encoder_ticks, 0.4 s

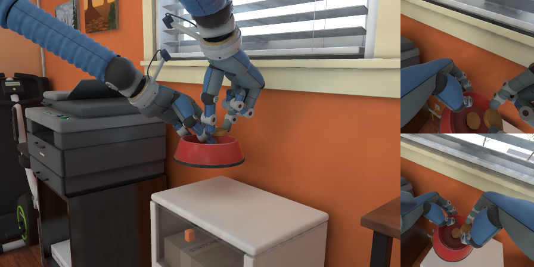R joints 106 1 57 46 -67 -40 43, 947 68 1019, -3 27 -96, 100 10 0, 21, tips 26 42 198, 28 106 200, 11 72 101, -19 68 90. L joints 108 21 44 73 -127 -27 147, 995 157 958, 42 -57 -71, -77 -64 7, 16, tips 26 -51 197, 41 -90 200, 11 -97 198, -18 -69 90. Torso joints 248. Camera 346 -589 1169, 62 76 -19, 78 -63 0
3251,2062,2696,2571,1284,1591,2532,21,26,42,198,28,106,200,11,72,101,-19,68,90,3273,2289,2545,2878,606,1744,3726,16,26,-51,197,41,-90,200,11,-97,198,-18,-69,90,248

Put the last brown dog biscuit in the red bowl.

3221,2032,2681,2556,1278,1625,2551,5,28,54,195,29,95,197,11,72,101,-19,67,91,3274,2289,2544,2879,612,1745,3723,2,30,-79,188,39,-77,195,10,-80,190,-18,-69,90,248
